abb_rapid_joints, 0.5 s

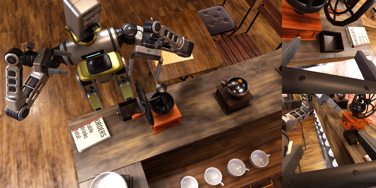R joints 76 42 0 135 -66 85 14, 245 -106 1322, 28 91 -31, 95 -22 23, 110. L joints 74 54 -15 129 -90 99 57, 385 191 1251, 66 -46 -59, -30 -88 36, 110. Torso joints 420. Camera 956 71 2094, -50 8 -86, 32 94 -9
T_ROB_R: MoveAbsJ [76.2,41.7,0.1,134.9,-65.9,85.5,14.2], vmax, fine, tool0;
T_ROB_R: g_MoveTo 110.0;
T_ROB_L: MoveAbsJ [73.8,53.5,-15.4,129.1,-90.2,99.1,57.2], vmax, fine, tool0;
T_ROB_L: g_MoveTo 110.0;
Set_torso [420.3];

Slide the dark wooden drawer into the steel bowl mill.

T_ROB_R: MoveAbsJ [76.0,41.7,0.1,135.0,-66.0,85.4,14.1], vmax, fine, tool0;
T_ROB_L: MoveAbsJ [92.0,52.1,-39.3,132.4,-93.7,101.3,80.6], vmax, fine, tool0;
